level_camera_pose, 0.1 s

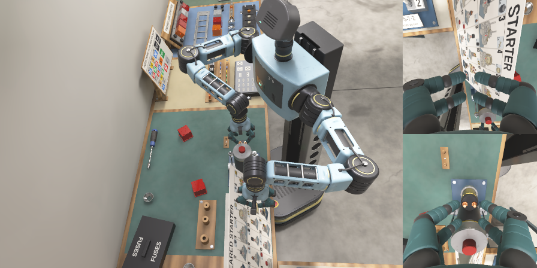R -3 1143 802, 2 100 -1, 100 -2 -4, 33, tips 20 -24 129, 19 25 130, -19 23 130, -19 -23 130. L 25 1044 457, 0 100 0, -98 0 18, 11, tips 19 14 109, 19 -14 109, -19 -13 109, -19 13 109. Base. Camera 2124, -13 80 59, 99 16 0
R499786451502600499600498496033t500500500i500500500m500500500r500500500 L506761364500600500402500518011t500500500i500500500m500500500r500500500 B500500500

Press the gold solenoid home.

R499774451502600500600498496039t499497502i500502501m500504501r500496501 L506761364500600500402500518012m500501499
